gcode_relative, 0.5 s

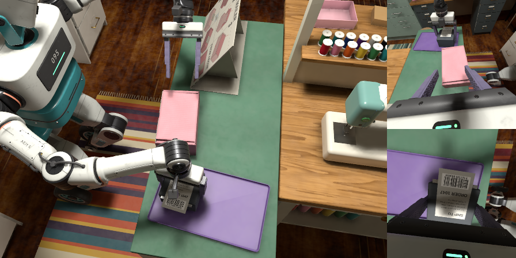R 620 -294 39, 0 0 -100, -99 12 0, 120. L 561 43 192, 9 -70 -71, -99 -13 0, 84. Base. Camera 737 -615 1016, -11 48 -87, 98 18 -2

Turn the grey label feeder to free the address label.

T1 G91 G1 X0.1 Y0.2 Z-9.0 A0.0 B0.0 C-16.0 S109.9
